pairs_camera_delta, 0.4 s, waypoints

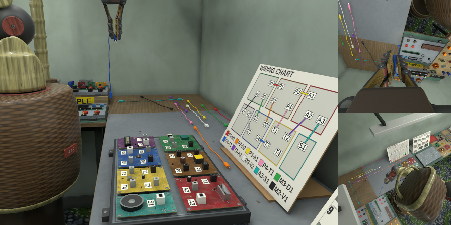R -213 -311 1088, -6 82 56, -93 16 -33, 11. Base. Camera 1160, 1 -97 -26

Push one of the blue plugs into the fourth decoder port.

position x=+5 y=+4 z=-52 rotation rx=-5.9 ry=+29.0 rz=+12.7 grip=-3 | base forward=+0 left=+0 turn_left=+0.0
